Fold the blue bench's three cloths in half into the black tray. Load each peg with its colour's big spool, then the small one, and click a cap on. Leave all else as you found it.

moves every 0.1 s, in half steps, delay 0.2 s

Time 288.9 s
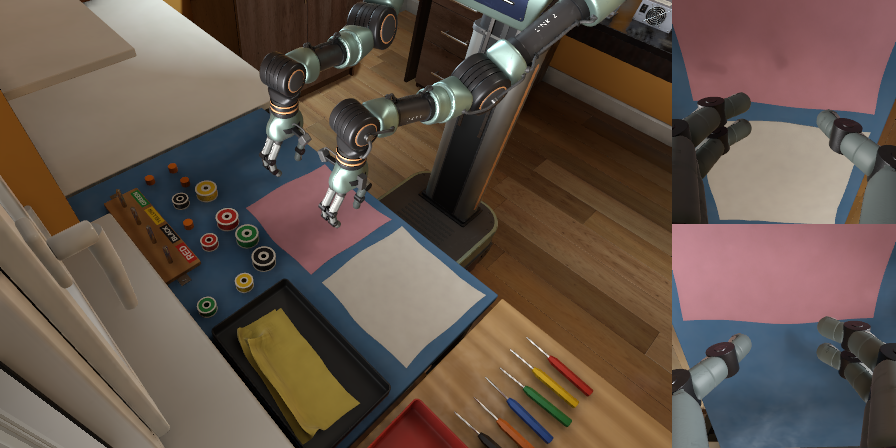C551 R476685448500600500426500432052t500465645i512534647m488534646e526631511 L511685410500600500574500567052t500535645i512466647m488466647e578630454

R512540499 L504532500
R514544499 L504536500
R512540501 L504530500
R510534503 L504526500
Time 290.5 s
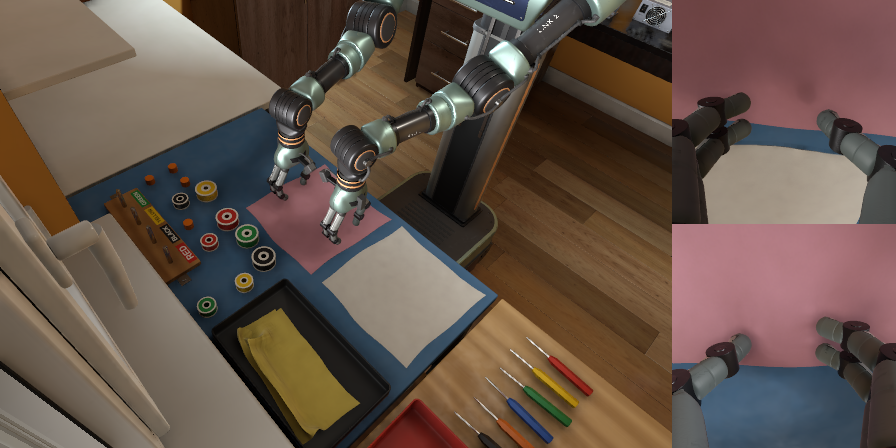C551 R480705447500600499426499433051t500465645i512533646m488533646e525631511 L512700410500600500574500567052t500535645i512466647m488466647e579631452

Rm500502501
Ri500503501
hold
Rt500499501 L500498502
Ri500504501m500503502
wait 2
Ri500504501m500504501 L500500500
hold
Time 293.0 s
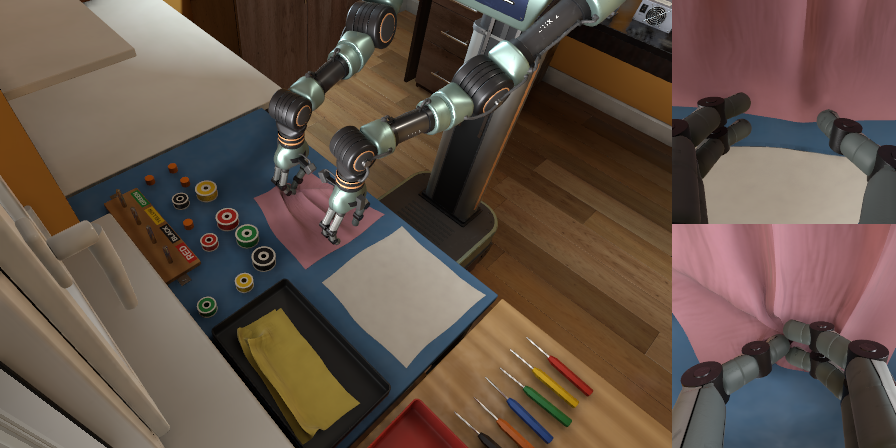C551 R480705447500600500426500433000t500495641i512508644m488508644e525631511 L511700410500600500574500567052t500535645i512466647m488466647e579630452

hold
Rt500494503i500504502
hold
R504502504t500492503i500506502m500505502
R504500504t500484504i500513502m500513502
R504498504t500475503i500521502m500521502
R504492504t500474502i500522501m500522501
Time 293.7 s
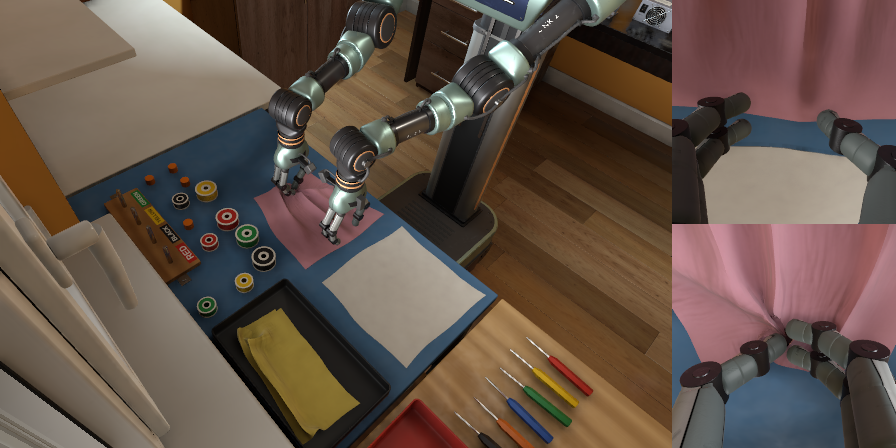C551 R479705447500600500426500433001t500492643i512510645m488510645e525631511 L512700410500600500574500567052t500535645i512466647m488466647e579630452

R506488504t500477501m500520500
R504484504t500482500m500511500
R502482502t500495500i500503500m500504500
R504482502t500501500m500499500
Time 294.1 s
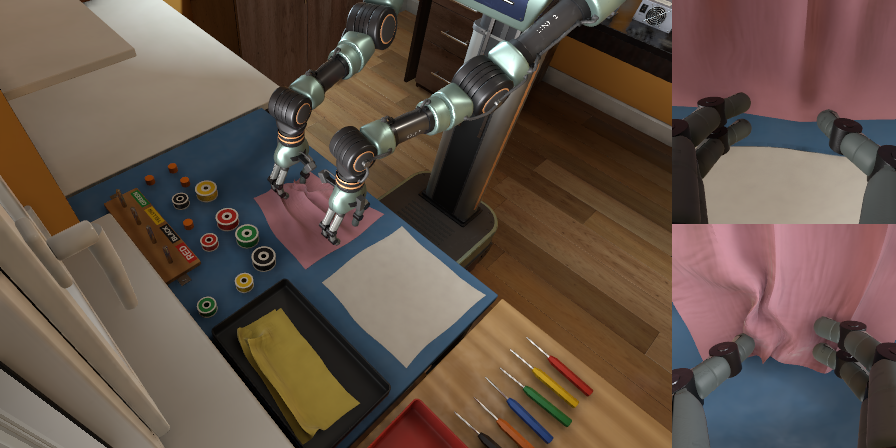C551 R480703447500600500426500433050t500465645i512532647m488533647e526631511 L511700410500600500574500567052t500535645i512466647m488466646e579631452

R504484502t500504500
R502482502
R502484502
R502490502
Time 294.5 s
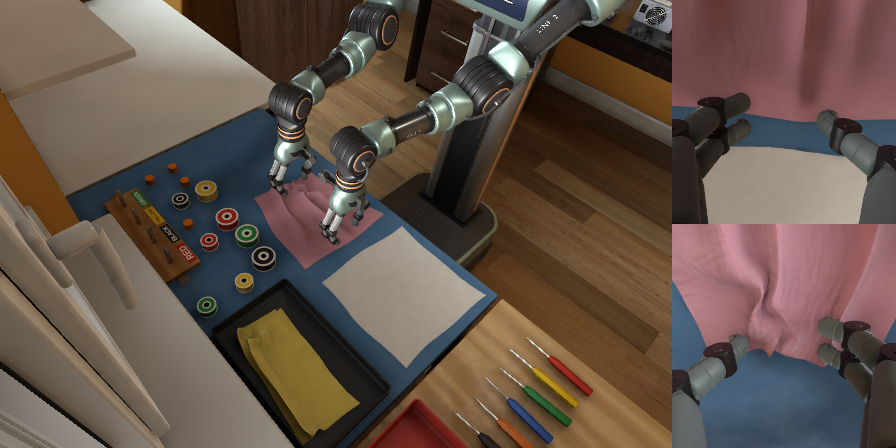C551 R480700447500600500426500433053t500464645i512534647m488534647e527632512 L511700410500600500574500567052t500535645i512466647m488466647e579631452

R502494502
hold
hold
hold
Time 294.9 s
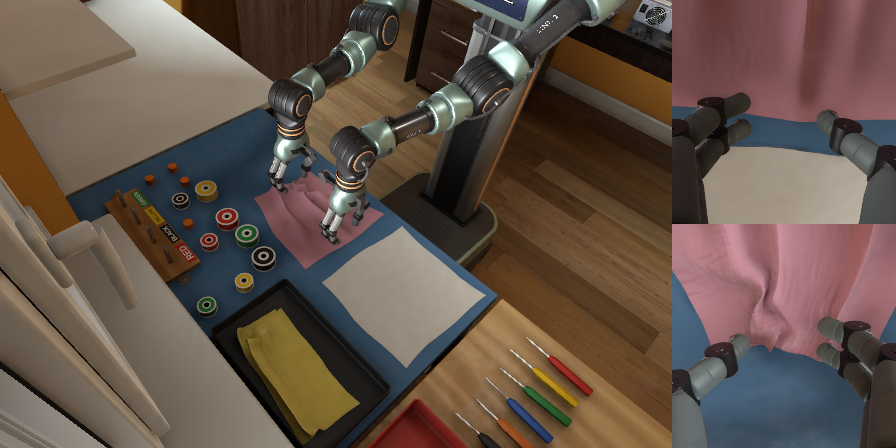C551 R480699447500600500426500433053t500464645i512534647m488534647e527632512 L511700410500600500574500567052t500535645i512466647m488466647e579630452

R500498502498500502500t500492500i500509500m500509500
R500498504t500483500i500517500m500517500
R500498504498500504500t500478500i500523500m500523500
R500496506496500506500t500483500
R500498506496500506500
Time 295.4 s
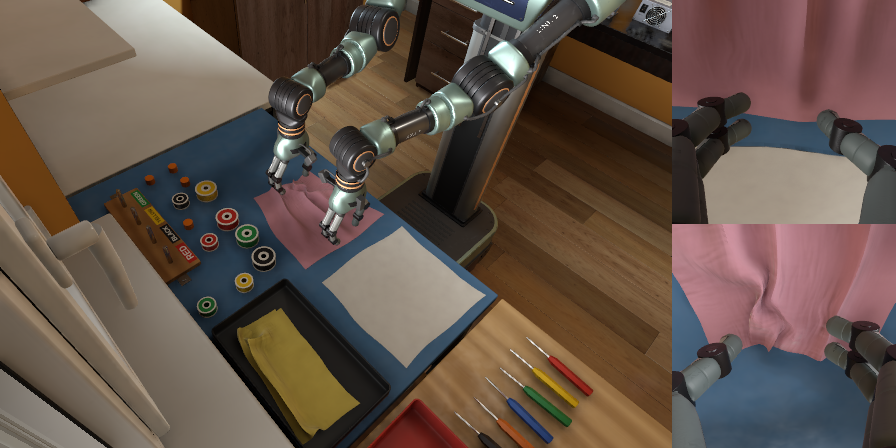C551 R480698448499600499426499433073t500454645i512544647m488544647e527633512 L511700410500600500574500567052t500535645i512466647m488466647e579630452

R500498504496500506500
R500498502496500506500
R500498504496500504500
R500498504
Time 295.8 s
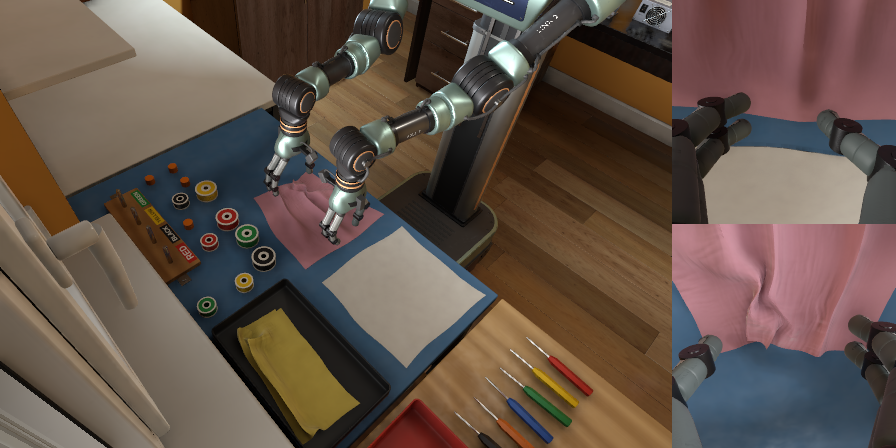C551 R479698448495600496426493433099t500441645i512558647m488558647e530636514 L511700410500600500574500567052t500535645i512466647m488466647e579630452

R500498502498500502500
hold
R502498502
hold
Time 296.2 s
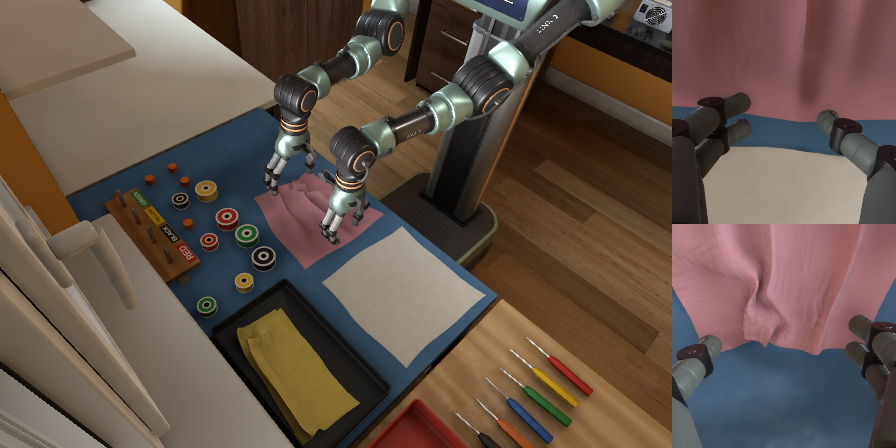C551 R479699448493600494426491433100t500441645i512558647m488558647e531638515 L511700410500600500574500567052t500535645i512466647m488466647e579630452

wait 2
R500500502
R500506502
R502510502
R502516502
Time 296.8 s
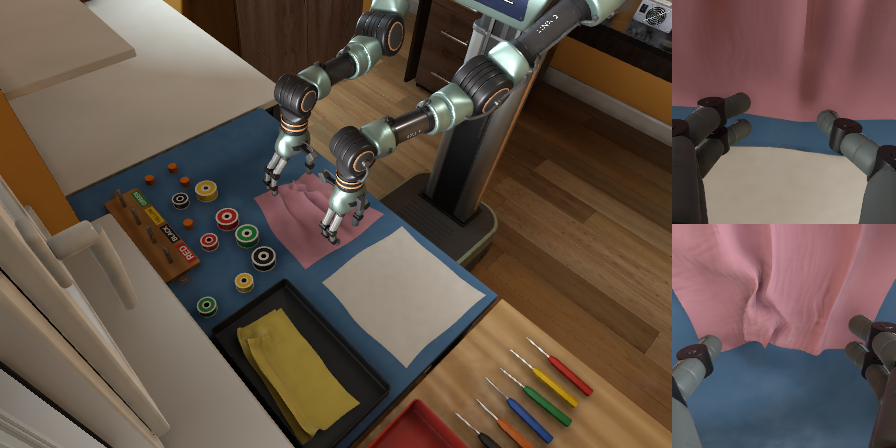C551 R478699448493600494426491433100t500441645i512558647m488558647e532638515 L511700410500600500574500567052t500535645i512466647m488466647e579630452

R502520502
R502516500
R502508502
R502502502
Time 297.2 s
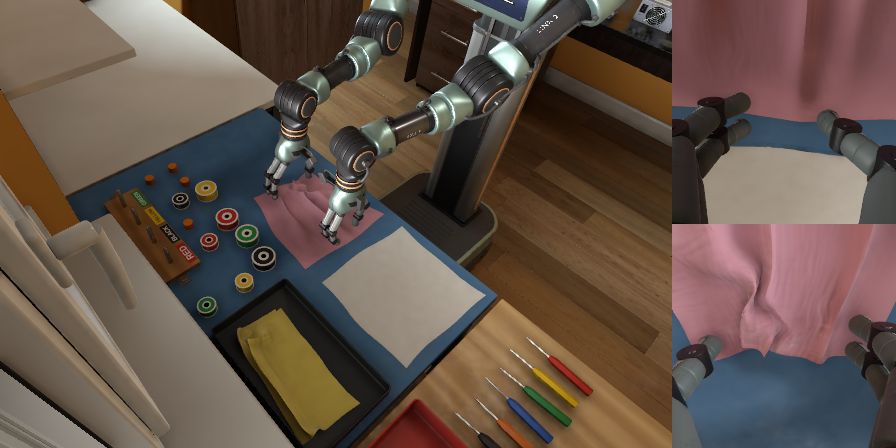C551 R478703448493600494426491433100t500441645i512558647m488558647e531638515 L511700410500600500574500567052t500535645i512466647m488466647e579630452

hold
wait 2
R502500502498498500500
R502500504494498498500
R504502504492500496500
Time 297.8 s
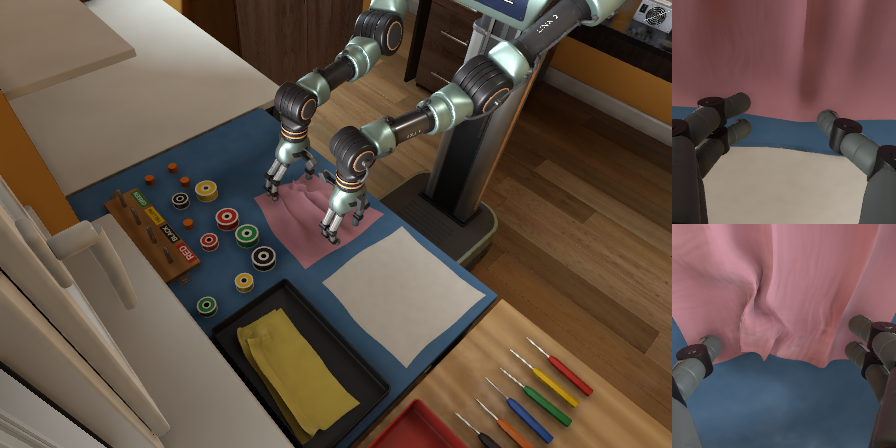C551 R479704448494600494426491433100t500441645i512558647m488558647e531637515 L511700410500600500574500567052t500535645i512466647m488466647e579630452

R504502506492500496500
R506502506492498496500
R508504506492498496500
R507504508494500496500t500498500
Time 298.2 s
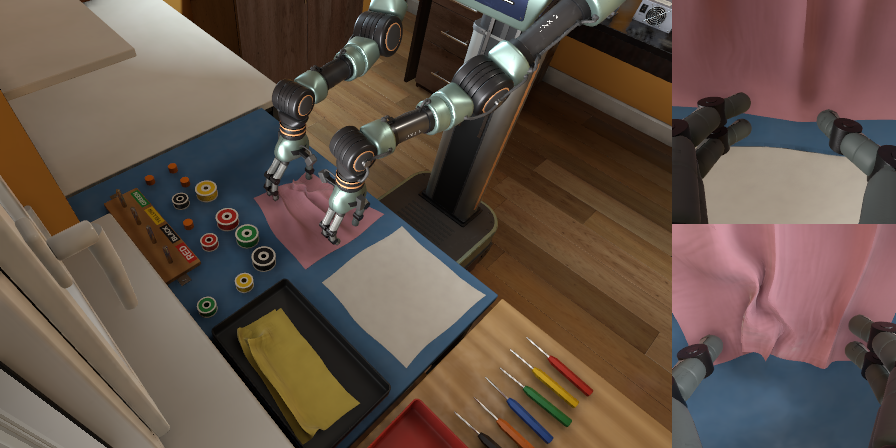C551 R479704449497599489427490433099t500442645i512558647m488558647e531639517 L511700410500600500574500567052t500535645i512466647m488466647e579630452

R509504509494500496500t500497500
R511504511494500496500t500495500
R513504511494500496500
R513504511494500496500t500493500
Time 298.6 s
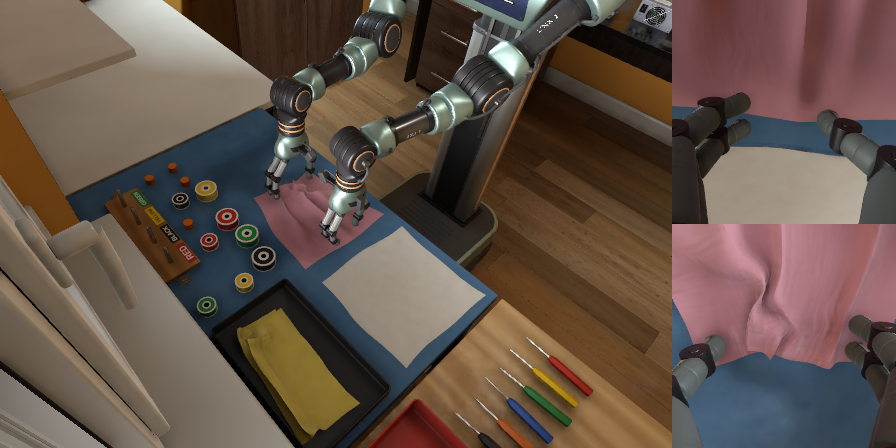C551 R480703449500599485427490433096t500445646i512558647m488558647e531641519 L511700410500600500574500567052t500535645i512466647m488466647e579630452

R513506513494498496500t500493499
R513506513494498498500
R515506515494500498500t500493499
R515506517494500496500
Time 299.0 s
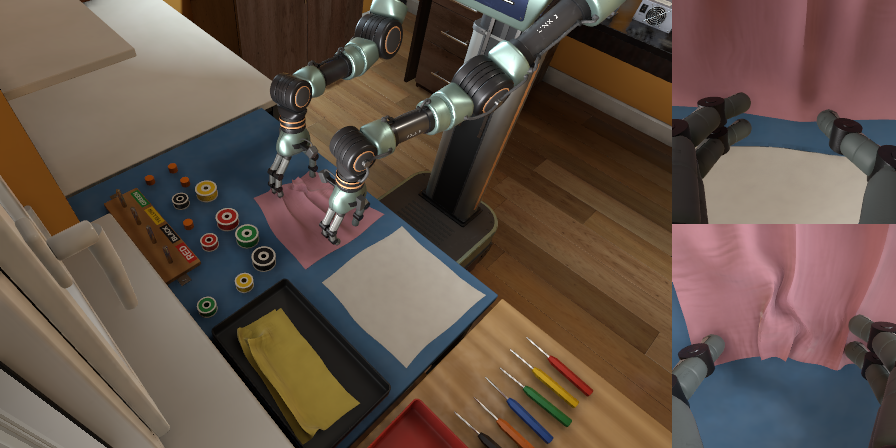C551 R481703451504598481427490432098t500443646i512558647m488558647e532643522 L511700410500600500574500567052t500535645i512466647m488466647e579630452

R517506517496500496500
R515506515496500498500t500494499
R515506511496500498500
R511506509
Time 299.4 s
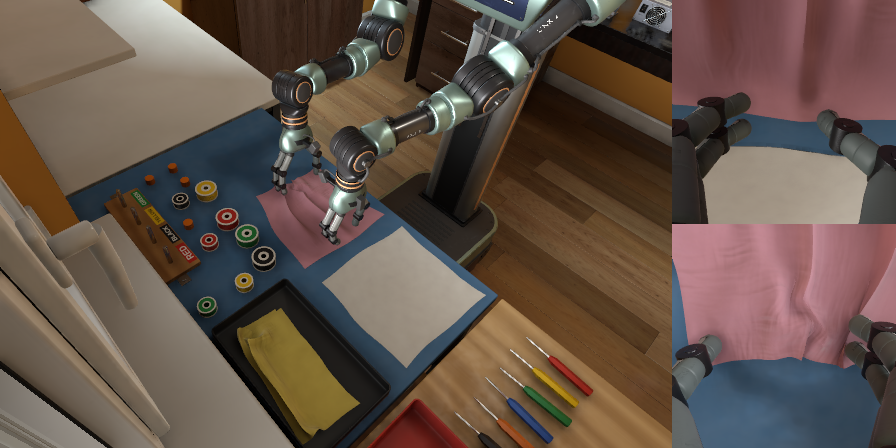C551 R484703453507597478427490433100t500441646i512558647m488558647e534646525 L511700410500600500574500567052t500535645i512466647m488466647e579630452

hold
hold
hold
R506502504t500500499i500497500m500497500
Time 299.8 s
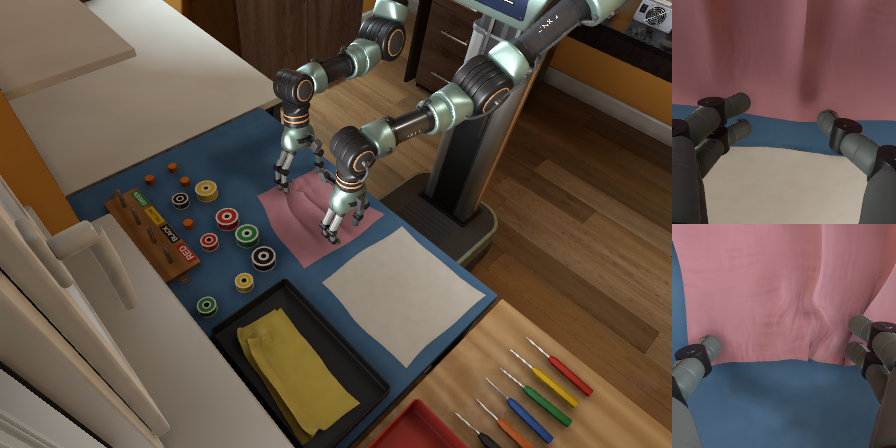C551 R485703454508597477427490433100t500441646i512558647m488558647e535647526 L511700410500600500574500567052t500535645i512466647m488466647e579630452

R506498504500500500500t500511500i500489500m500489500 L500496504t500496500i500503500m500503500
R504488502502500500500t500512500i500489500m500489500 L500496506t500500501i500501500m500501500
R500480500502500500500i500489500m500489500 L500494506t500496500i500503500m500503500
R500478498502500500500t500506500i500489500m500489500 L500496506t500501500i500499500m500499500
R500482500504500498500t500504500i500488500m500488500 L498496506m500499500
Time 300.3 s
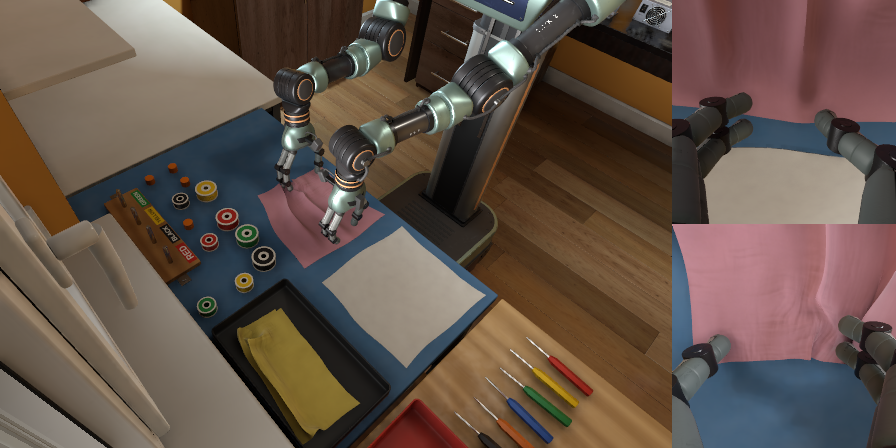C551 R485702454508597478427491433082t500450645i512549647m488549647e535647526 L511700411500600500574500567049t500534646i512467647m488467647e579630452

R500486500504500498500t500505500i500488500m500488500 L500496506i500499500m500499500
R498490500504500500500t500507500i500488500m500488500 L500498506
R498494498504500500500t500509500i500488500m500488500
R498494498504500500500t500512500i500494500m500495500 L500498504
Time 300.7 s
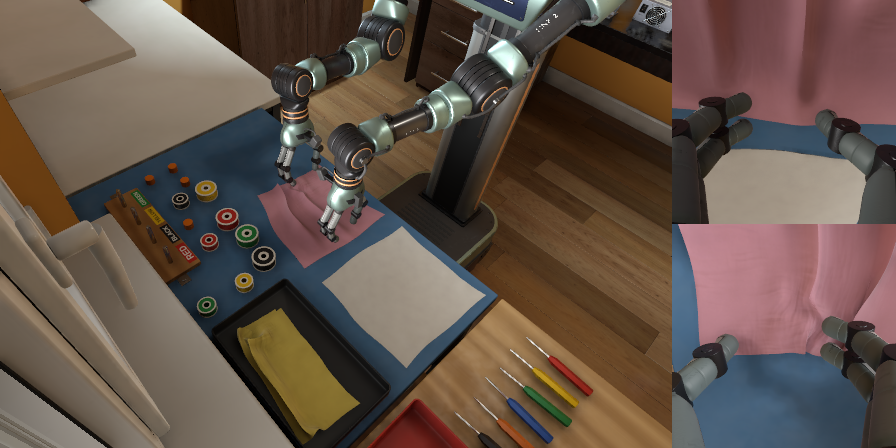C551 R485699454509598481426493433063t500455645i512536647m488536647e534646525 L510699412500600500574500567050t500534645i512467647m488467647e578630453

R498494498504500500500t500512500i500494500m500494500
R498494498506500500500t500508500i500499500m500499500 L502496504
R498496498506500500500t500510497i500488497m500488497
R498496498506500502500t500503500i500499500m500498500 L502498504
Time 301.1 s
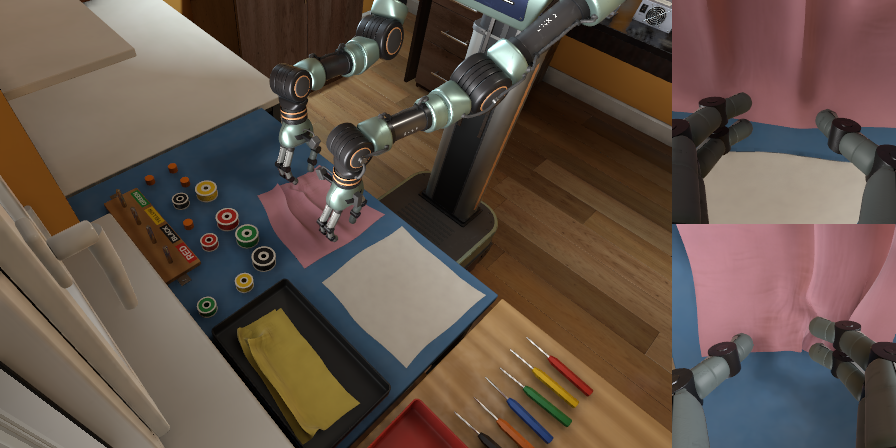C551 R484698454509598484426495432042t500468646i512527647m488527647e533644523 L510699412500600500574500567050t500534645i512467647m488467647e578630453

R498496496504500502500t500508499i500494499m500494499
R498496496504500502500t500500501i500504501m500504501 L502498504
R498496496506500502500t500500501
R496494496506500502500 L502498502
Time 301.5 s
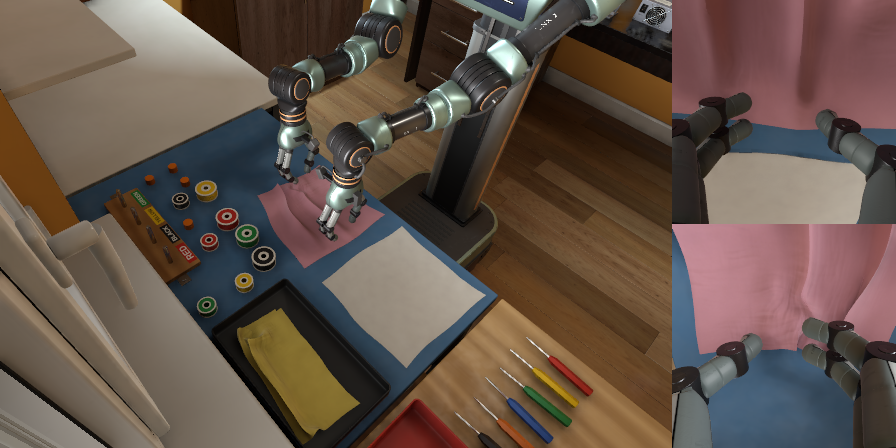C551 R483698453508599488426497432029t500475645i512522646m488522646e531642521 L510699412500600500574500567050t500534645i512467647m488467647e578630453

R496496496506500502500 L502498502
R496498496506500504500
R496496496506500504500 L502500502
R496496496506500504500
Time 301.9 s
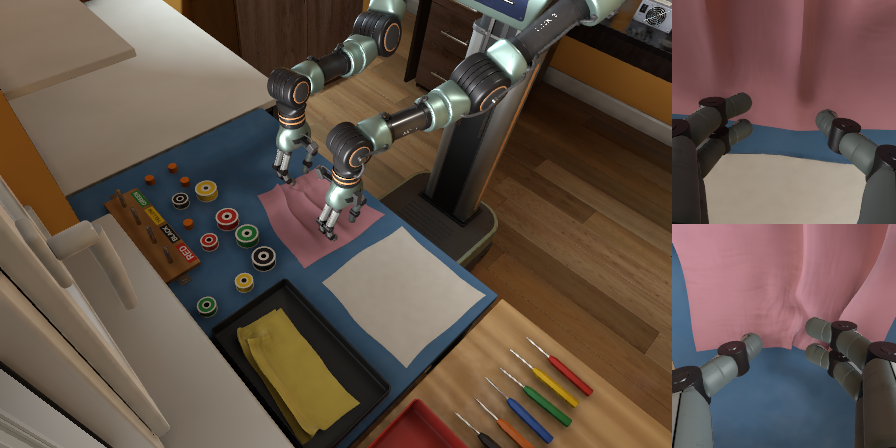C551 R482698452506600492427499432034t500474646i512525647m488525646e530640518 L510700413500600500574500567050t500534645i512467647m488467647e578630453

R496498498 L502498502
R498498498502500502500
hold
hold
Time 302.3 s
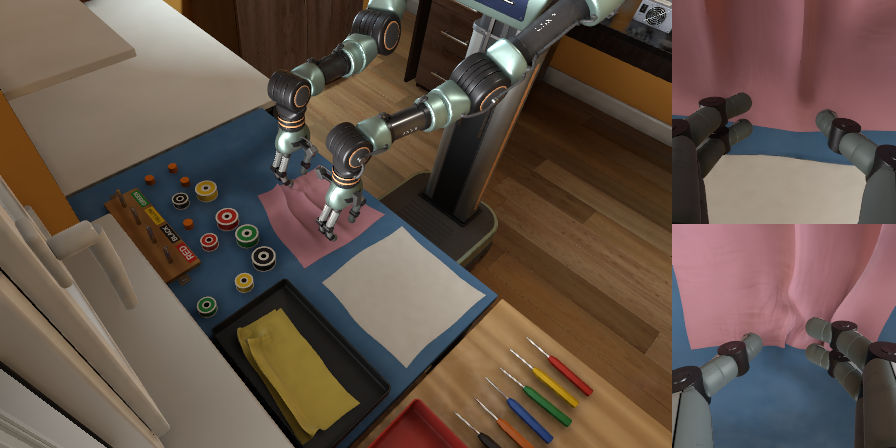C551 R481698451504600495427500432034t500474646i512525647m488525646e529637516 L510700413500600500574500567050t500534645i512467647m488467647e578630453

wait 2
R502500502
R502504502502500500500 L502502502
R502508502 L502506502
R502510502 L504506500
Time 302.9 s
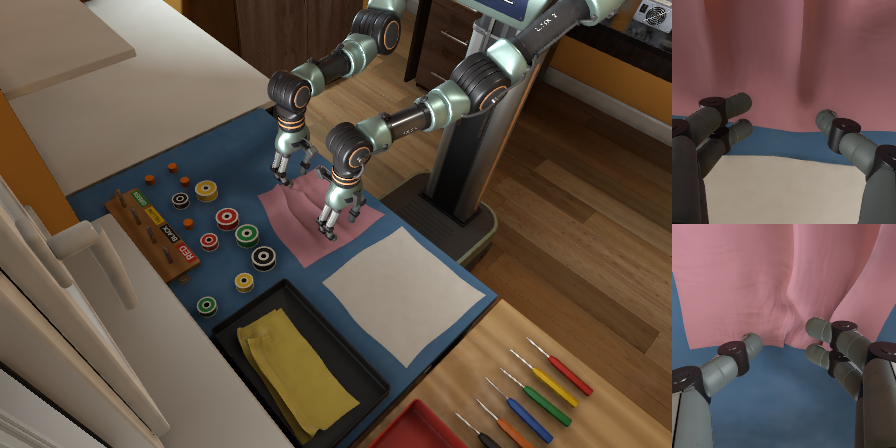C551 R481698451503600496427500432034t500474646i512525647m488525646e529637516 L510700413500600500574500567050t500534645i512467647m488467647e578630453

R502510502500500502500 L504508500
R502512502 L502508502
R502512500 L502508502
R500512502502500502500 L502508502
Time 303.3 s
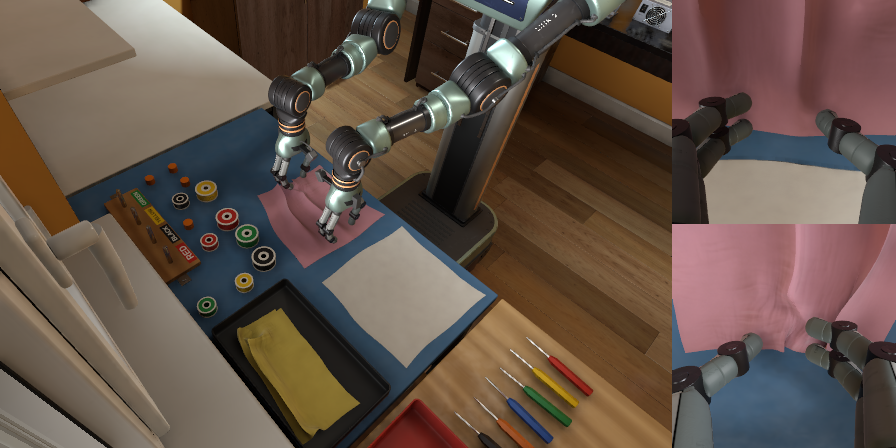C551 R481701451503600497427500432034t500474646i512525647m488525646e529637515 L510702413500600500574500567050t500534645i512467647m488467647e578630453

R500512502 L502508502
R502510500 L502508502
R502508500 L504504500
R502504502 L504502502
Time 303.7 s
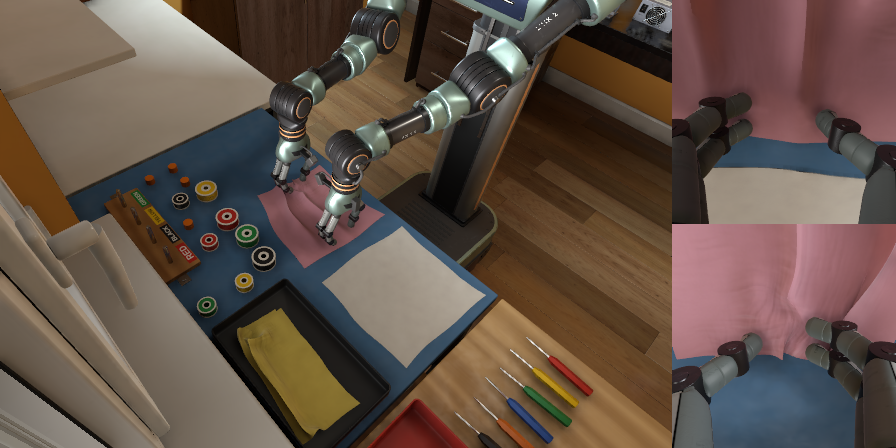C551 R481704451502600498427500432034t500474646i512525647m488525646e528636515 L510705413500600500574500567050t500534645i512467647m488467647e577629452

hold
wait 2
Rt500505500i500495500m500492500 Lt500492500i500508500m500508500
Rm500490500 Lt500488500i500512500m500512500
Rt500505500i500495500m500495500 Lt500488500i500512500
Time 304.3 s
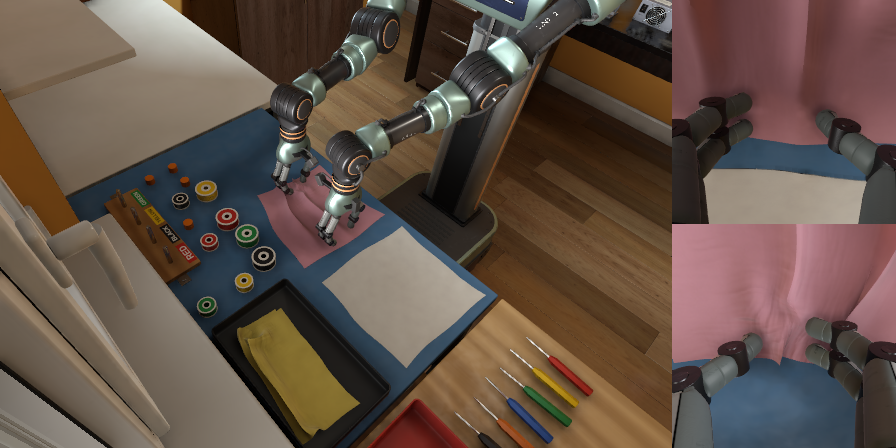C551 R481705451501600498427499432034t500474646i512525647m488525646e528636515 L509705413500600499574501567050t500534645i512467647m488467646e577628452

Rt500506500i500495500m500495500 Lt500488500i500512500m500512500
Rt500506500i500495500m500495500 Lt500496500i500501500m500502500
Rt500501500i500499500m500499500 Lt500486495i500510497m500509497
Rt500513495i500491497m500489496 Lt500474489i500519493m500519493
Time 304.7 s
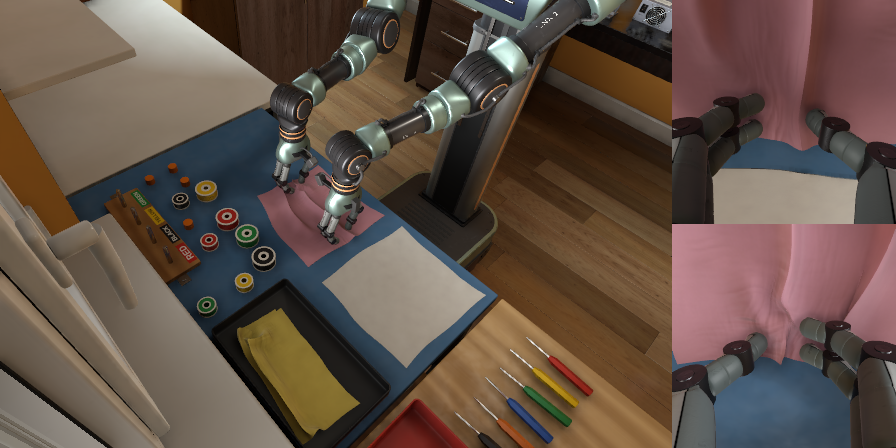C551 R481705451501600497427499432024t500479646i512520647m488520647e528636515 L510705413500600499574500567031t500525646i512478647m488477647e577628452

Rt500523489i500483493m500480492 Lt500467483i500525489m500525490
Rt500525487i500480492m500478491 Lt500477488
Rt500515493i500487495m500486495 Lt500485493i500515494m500513495
Rt500507497i500494498m500492498 Lt500489495i500512496m500510497
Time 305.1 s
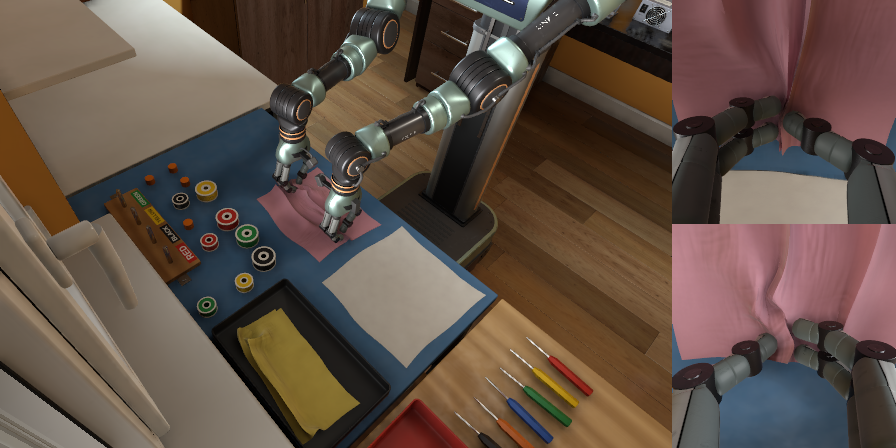C551 R481705450502600498427500432004t500491642i512511644m488512644e528636515 L510706413500600500574500567000t500506639i512491643m488491642e577628452

Rt500503500i500497500m500496500 Lt500491497i500510497m500508498
Rt500500501i500499501m500498500 Lt500493498i500509498m500507499
Rt500499501i500500501m500499500 Lt500497500i500506499m500504500
Rt500498502i500501501m500500501 Lt500499501i500504499m500502500
Rt500497502 Lt500501501i500502499m500501500
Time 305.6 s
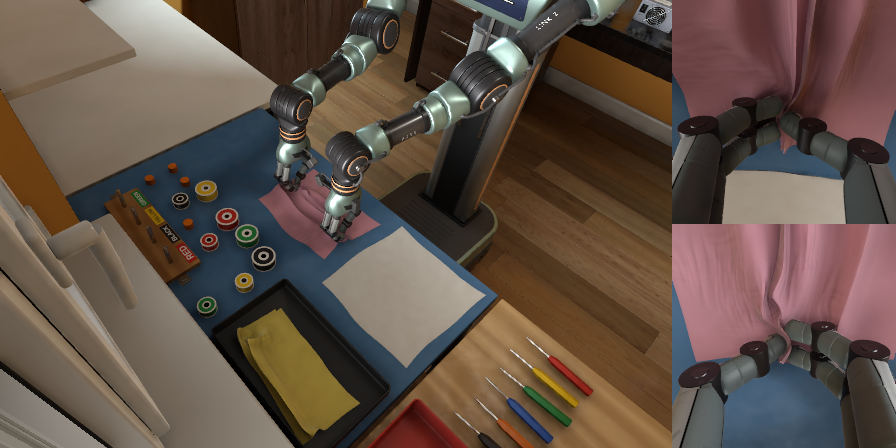C551 R481705451502600498427500432000t500493642i512509644m488509645e528636515 L510705413500600500574500567000t500505641i512491644m488491644e577628452

Rt500497502i500501501m500501501 Lt500502502i500501500m500500501
Lt500502502m500499501
Lt500503502i500500501m500498501
Rt500498501
Ri500501500 Lm500498501
Lt500502501i500499501
Lm500498501
R502498502t500497501i500501501m500503501 Lt500495498i500504499m500503499
R502496500t500493501i500505501m500507501 Lt500485493i500512495m500511496
R500492500t500488501i500510501m500511501 Lt500476486i500520490m500519491
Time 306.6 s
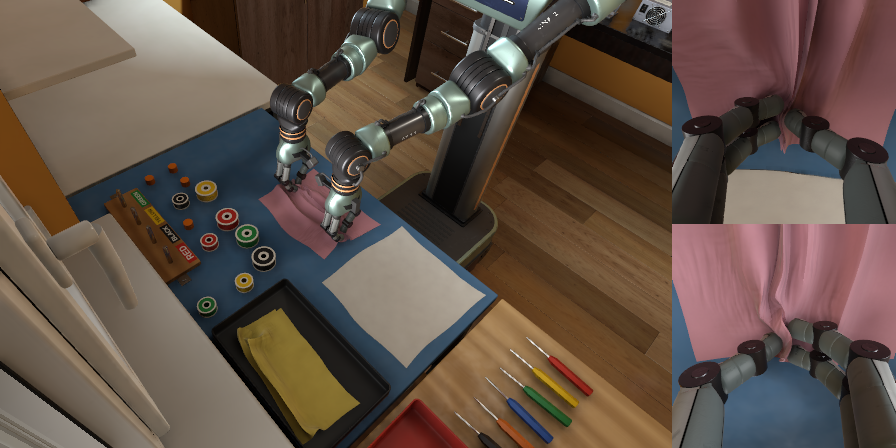C551 R481705451502600498427500432003t500490644i512511646m488509645e528636515 L510705413500600500574500567001t500509644i512492646m488490645e577628452

R498486498t500488501i500510500m500512501 L504500502t500475484i500521489m500520490
R496484498 Li500521489m500520490
R496486496
R496492496
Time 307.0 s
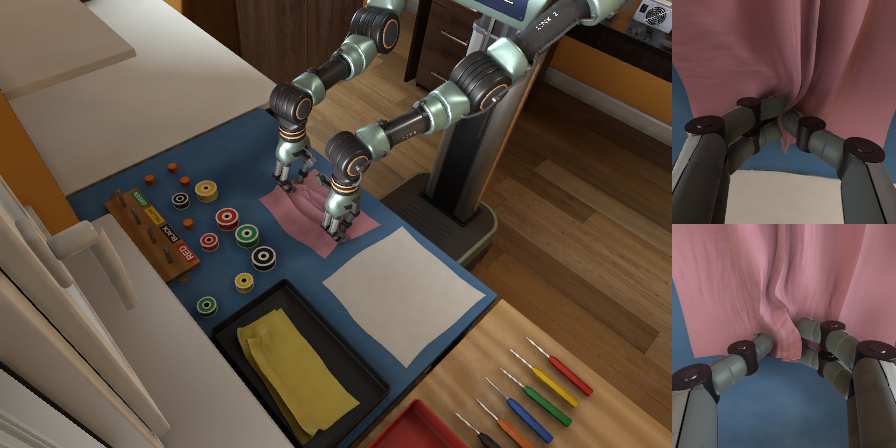C551 R481704450502600498427500432021t500480645i512519647m488518646e528636515 L509705413500600500574500567000t500506643i512494645m488493645e577628452

R494496494
R492498496
R494500498
R500504500
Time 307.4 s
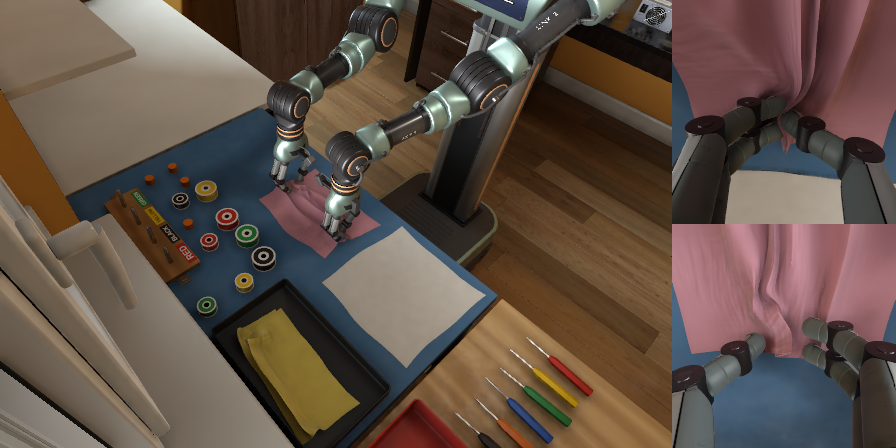C551 R480702449502600498427500432029t500476646i512522647m488522647e527634514 L509705413500600500574500567000t500506643i512494645m488493645e577628452

R502508500
R502510502
R502510502
hold
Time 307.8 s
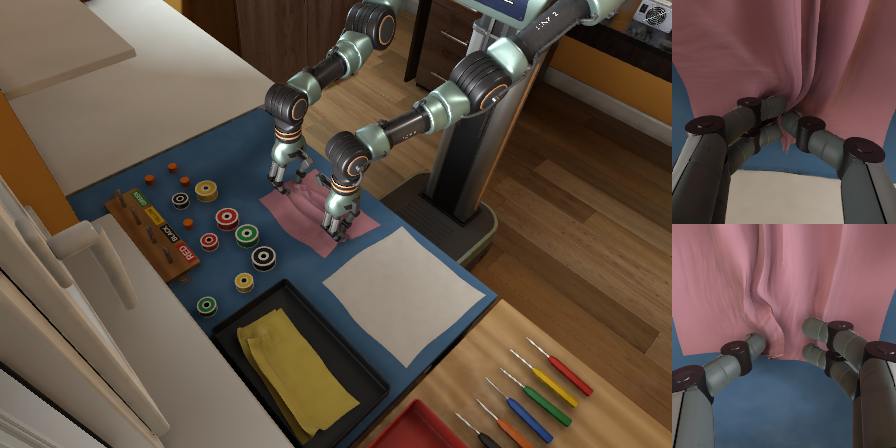C551 R479703448502600498427500432029t500476646i512522647m488522647e525632513 L509705413500600500574500567000t500506643i512494645m488493645e577628452

hold
Rt500505500i500496500m500496500
Ri500495500m500495500
Rt500506500
Rt500506499i500495500m500495500
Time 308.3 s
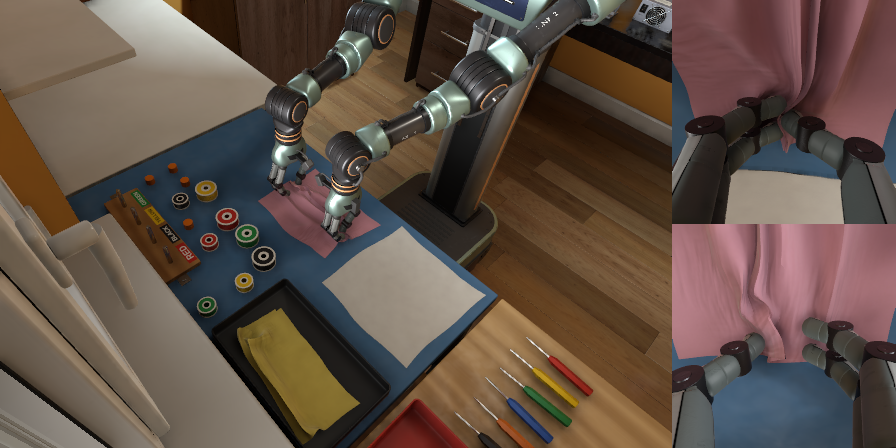C551 R479705448502600498427500432028t500476646i512522647m488522647e525632513 L510705413500600500574500567000t500506643i512494645m488493645e577628452

R502502502t500502499i500496500m500495500
Rt500508497i500495498m500495498
Rt500519492i500487495m500486495
Rt500528486i500480491m500479491
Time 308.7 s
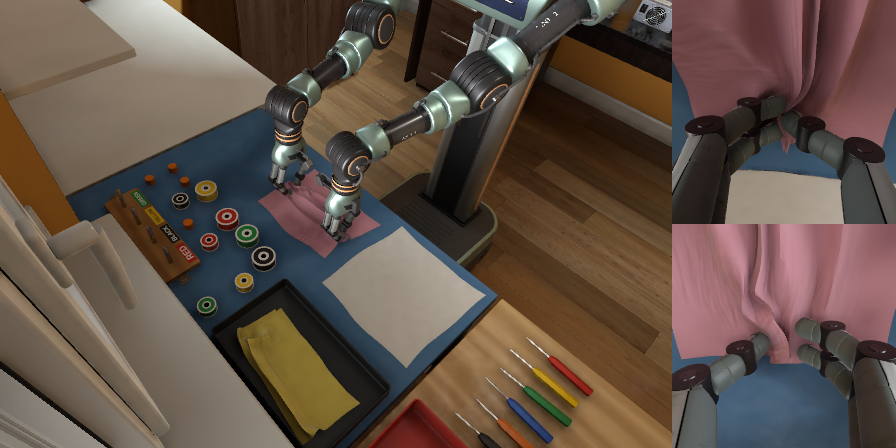C551 R479705448502600498427500432019t500481646i512516647m488518647e525632513 L510705413500600500574500567000t500506643i512494645m488493645e577628452

Rt500524488i500482492m500481492
Rt500516493i500486495m500487495
Rt500512495i500489496m500491497
Rt500508497i500491497m500493498
